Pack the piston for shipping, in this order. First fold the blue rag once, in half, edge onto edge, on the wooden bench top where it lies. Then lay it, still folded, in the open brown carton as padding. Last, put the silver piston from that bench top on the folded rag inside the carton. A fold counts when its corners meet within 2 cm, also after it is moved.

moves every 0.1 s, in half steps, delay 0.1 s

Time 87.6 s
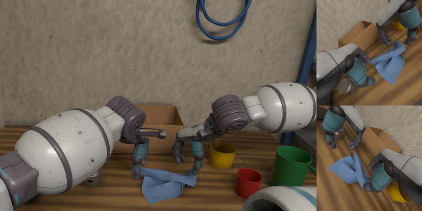C521 R533621434500600502444498583054t521521653i529595655m506595654e663559431 L494622426500600501487501401053t521479653i530405654m506405654e427580303

hold
R501500501500496500500t500503500i500496500m500497500 L501500504500502500500t500495500i500503500m500503500
R503502503499488501500t500507500i500493500m500493500 L503502514500508500500t500492500i500506500m500507500
R508504506499478501500t500510500i500490500m500490500 L505506526500512500500t500489500i500509500m500509500
R513506507500470500500t500511500i500495500m500490500e537510498 L505506531500514500500t500491500i500510500m500510500
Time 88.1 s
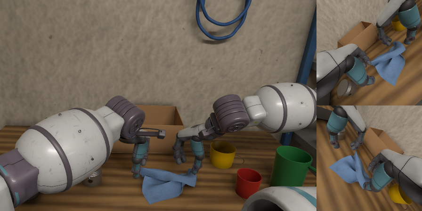C521 R534621434499600501439498580045t521525653i529590655m506591654e664560431 L494622428500600501484501401043t521473653i530409654m506410654e427580304

R515506507500464500500t500504500i500494500m500495500e544508497 L505508534500516500500t500498500i500501500m499500500
R514506506500462500500t500504500m500496500 L506508538500520500500t500502500i500499500m500500501
R514506506499462501500m500499500 L506510538500520500500t500499500i500501500m500502500
R514506509499462501500t501506499i500496499m500497500 L506508535500518500500t500499500i500501500m500501500
R515508507499460501500t500500499i501499500m500499500 L505510528500516500500t501495499i500503500m500501499
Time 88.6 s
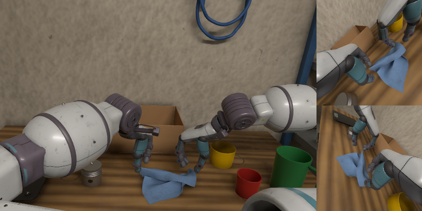C521 R537623436499600502418498557028t521534653i529582655m506582654e674563430 L495625437500600500469500405033t521469653i530415654m506416655e427574313

R514506506499460501500t500499500 L504508524501514499500t500498500i500501500m500502500
R513506507499462501500m500501500 L501510518501510499500t500501500i500499500m500501500
R511508506499464501500 L501514513t500498500i500501500m500501500
R508510503500466500500e513518499 L501518507500502500500t500500501i500501500m500501500
R507508504500474500500t500501500e510512499 L501520504t500501500i500499500m500501500
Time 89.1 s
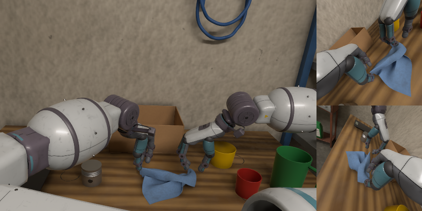C521 R540625438498600501404498527028t521534653i530581655m506582654e681569429 L496628442500600501460501408029t522466653i530416654m506417654e428571318

R506512503499482499500e503512500 L500520503t500497500i500502500m500502500e499506501
R506524503e501518501 L500522500t500499500i500501500m500501500
R504532502e501520501 L500520500t500499500i500499500
R503534500e506516500 L500518500t500501500i500501500
R503532500 L500518500
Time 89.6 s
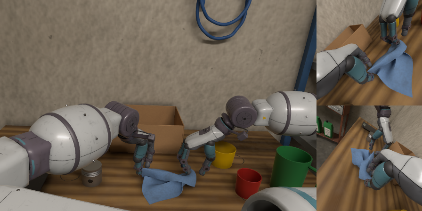C521 R542630439499600500401499517027t521534653i530581655m506582654e682573429 L496633442500600501460501408027t522465653i530416654m506418654e428572319

R501532499 L500520497
R500526500 L500518500
hold
hold
hold
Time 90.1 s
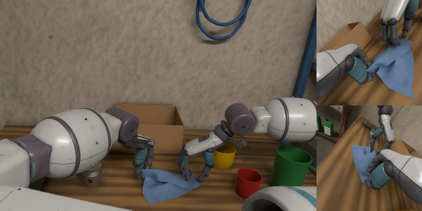C521 R542636439499600500401499517027t521534653i530581655m506582654e682576429 L496636442500600501460501408027t522465653i530418654m506418654e428572319

Ri500499500 Lt500498500i500502500m500502500
Rt500504499i499497499m500499499 Li500501500m500501500
Rt500501500i500498500m500499500 Lt500494499i500503500m500502500
Rt500501500i500499500 Lt500499500i500501500
Rt500504499i500498499m500499500 Lt500498500
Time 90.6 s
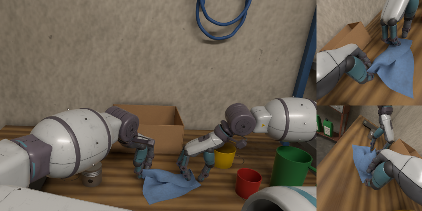C521 R542636438499600500401499517024t521536653i530579654m506581654e682576429 L496636442500600501460501408021t522462653i530420654m506420654e428572319

Rt500500501i499500500m500499500 Lt500502500
Rt500502500i500498500m500496500 Lt500499500i500502500m500502500
Ri500499500m500499500 Lt500498500i500501500m500501500
Rt500501500i501500500 Lt499500500
Ri500501500m500500501 Lt500501500
Rt500503499i500499500m500498500 Lt500497500i500502500m500502500
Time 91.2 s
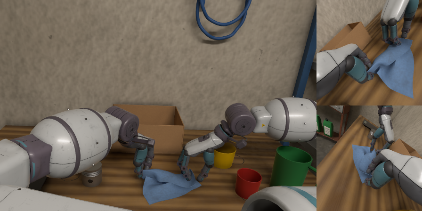C521 R542636438499600500401499517020t522538653i530578654m506579654e682576429 L496636442500600501460501408019t521461653i530421654m506422654e428572319

Rt500501500i500500501m500499500 Lt500499500i500501500m500501500
Rt500502500i500497500m500496499 Lt500498500i500503500m500503500
Rt500502500i500499500m500498500 Lt500498500m500501500
Rt500500501i500498500m500499500 Lt499500500i500501500
Rt499500500 Lt499500500
Rt500504499i500497499m500499499 Lt500497499i500502499m500502499
Rt500503500i500497500m500497500 Lt501493498i500505499m500503499
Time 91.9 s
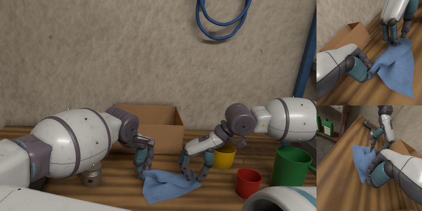C521 R542636438499600500401499517015t521540653i530576655m506576654e682576429 L496636442500600501460501408015t521459653i530424654m506424654e428572319

Rt500504500i500496500m500496500 Lt501492498i500505499m500503499
Rm500496501
Rt500504500i500495500m500495500 Li500502499m500501500
Rt500504500i500495500m500495500 Lt500498500m500501500
Rt500504500i500495500m500494500 Li500501500m500501500
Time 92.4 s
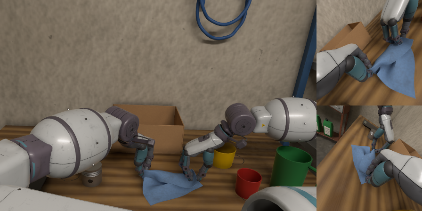C521 R542636438499600500401499517005t521545653i530571655m506571655e682576429 L496636442500600501460501408003t522451651i530429653m506427653e428572319

Rt500504500i500494500m500495500 Li500501500m500501500
Rt500505500i500494500m500494500 Lt500498500i500502500m500502500
Rt500507499i500493498m500493499
Rt500507498m500496498 Li500503500
Rt501512496i499491497m500495497 Lt500497499m500502500
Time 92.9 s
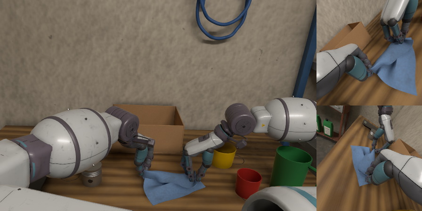C521 R542635438499600500401499517000t521546655i530566656m506566656e682576429 L496636442500600501460501408000t522450651i530430653m506429653e428572319

Rt501515495i499489496m501494496
Lt500496499i500504499
Lm500501500
hold
Lt500496499m500501500
hold
Li500505499m500501500
Lt500495499
hold
Lm500501500
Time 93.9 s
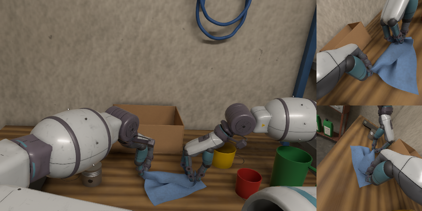C521 R542635438499600500401499517000t521547654i530565655m506566655e682576429 L496636442500600501460501408000t522450652i530431654m506433653e428572319

Lt500494498i499506498
Lm500501500
L500498500m500501500
R500498500
R500496500 L500496500
R500494500 L499496499
R500494500 L499494499
R500492500 L500492500
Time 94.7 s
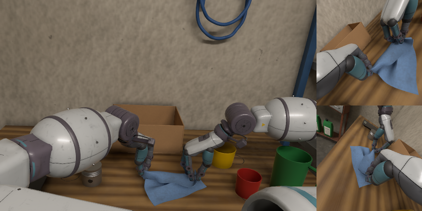C521 R542635438499600500401499517000t521547654i530565655m506566655e682576429 L496635442500600501460501408000t522450652i529430654m506434653e428572319

R500484500 L500484500
R500472500 L500472500
R500462500 L500462500
R500458500 L500458500
R500468500 L500468500
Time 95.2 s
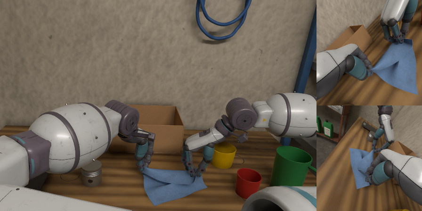C521 R542630438499600501401499517000t521547654i530565655m506566655e682573429 L496630442500600501460501408000t522450652i529430655m506434653e428571319

R500484500 L500484500
hold
R499500501
hold
hold
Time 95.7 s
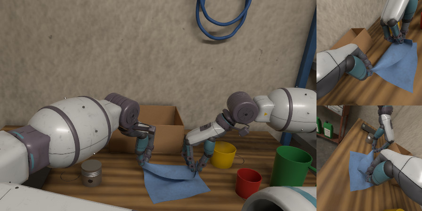C521 R542626438499600500401499517000t521547654i530565655m506566655e682571429 L496626442500600501460501408000t522450652i529430655m506434653e428570319

hold
hold
R499498501 L499498501
R496482510500506500500t501518495i499487496m500492497e494482500 L494480506500496500500t501491497i500509497m500502499
R491462520500514500500t502519494e493466498 L490458510500492500500t501490497
R485442528500520500500e487456498 L483434514500488500500
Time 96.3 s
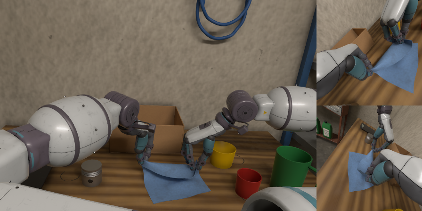C521 R541623440499600500402499519000t521547654i530565656m505565656e681570429 L496624443500600501462501408000t522449652i530431655m506435653e428570319

R481434535500524500500i499487495e477454500 L480422517500486500500t501489497i500509497
R481434541500524500500e473454498 L477420519500486500500i500510497
R479432545500522500500 L477418525500486500500t501489496m500501500
R479432548503518500500 L477418531499486501500i499511496
R479436550503514500500 L477420533499490501500t501489496
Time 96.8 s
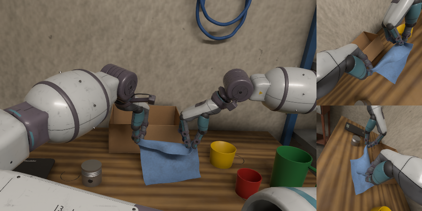C521 R536607449499600500407499537000t521547654i530565655m505566656e676559429 L491604448501600501473501404000t522448652i531430655m506436653e429565321

R479442553 L477426539m500501500
R480444558 L476432545501498501500
R480450558 L476436550
R482452556 L476440550e515468538
R485460548 L479448542
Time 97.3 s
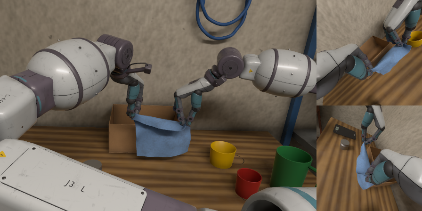C521 R531593463498600501409498541000t521547654i530565655m505566656e668554429 L485586459500600501476501403000t522449652i530430655m506437653e432555329

R489468538 L484462532
R495484521 L490478518
hold
L499498499
hold
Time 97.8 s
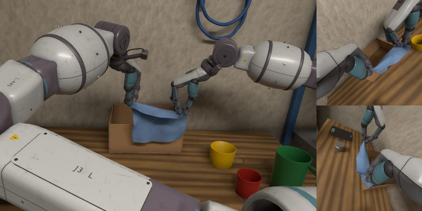C521 R529587469498600501409498541000t521547654i530565655m505566656e662552429 L483580465500600501476501403000t522449652i530430655m506437653e434550335

hold
R501502501
hold
hold
hold
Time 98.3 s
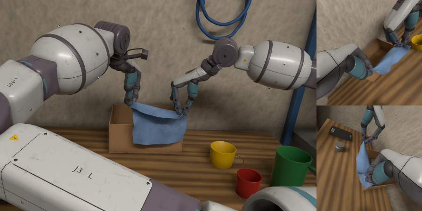C521 R529587469498600501409498541000t521547654i530565655m505566656e662552429 L483580464500600501476501403000t522449652i530430655m506437653e434550335

hold
hold
hold
hold
hold
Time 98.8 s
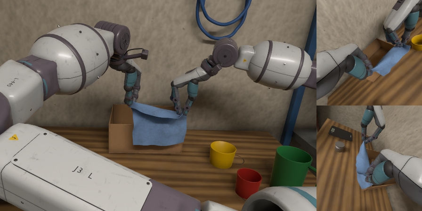C521 R529587469498600501409498541000t521547654i530565655m505566656e662552429 L483580464500600501477501403000t522449652i530430655m506437653e434550335

hold
hold
hold
hold
hold
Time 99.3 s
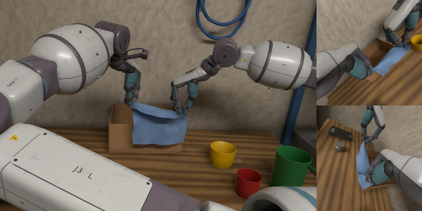C521 R529587469498600501409498541000t521547654i530565655m505566656e662552429 L483580464500600501477501403000t522449652i530430655m506437653e434550335

hold
hold
hold
hold
hold
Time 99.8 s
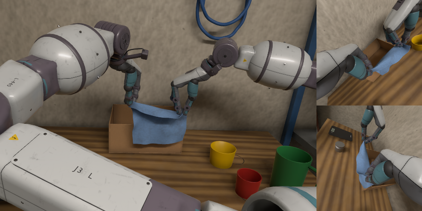C521 R529587469498600501409498541000t521547654i530565655m505566656e662552429 L483580464500600501477501403000t522449652i530430655m506437653e434550335

hold
hold
hold
hold
hold
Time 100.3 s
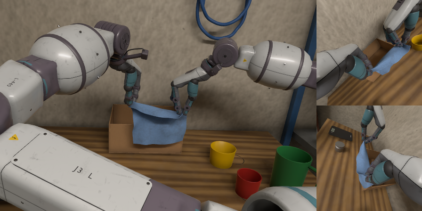C521 R529587469498600501409498541000t521547654i530565655m505566656e662552429 L483580464500600501477501403000t522449652i530430655m506437653e434550335

hold
hold
hold
hold
hold
